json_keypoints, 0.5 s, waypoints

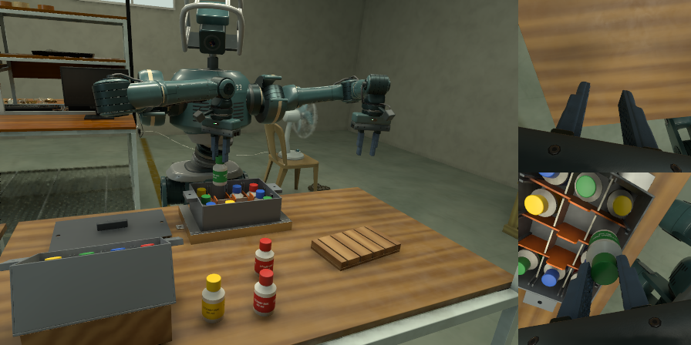R 263 -34 194, 1 0 -100, -77 -64 0, 27. L 388 413 225, -1 0 -100, -35 -94 0, 33. Base. Camera 1243 -318 492, -87 37 -32, 37 93 6
{"right": {"points": [261.8, -33.3, 314.4, 280.5, -18.9, 194.4, 244.6, -48.6, 194.3]}, "left": {"points": [388.9, 413.0, 344.8, 378.8, 388.3, 224.9, 397.1, 437.7, 224.7]}, "base": [0.0, 0.0, 0.000]}

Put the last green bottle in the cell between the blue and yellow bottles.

{"right": {"points": [260.8, -34.2, 232.8, 277.3, -21.6, 112.9, 245.9, -47.6, 112.8]}, "left": {"points": [389.0, 412.8, 344.9, 378.9, 388.1, 224.9, 397.2, 437.5, 224.8]}, "base": [-0.2, -0.1, 0.000]}
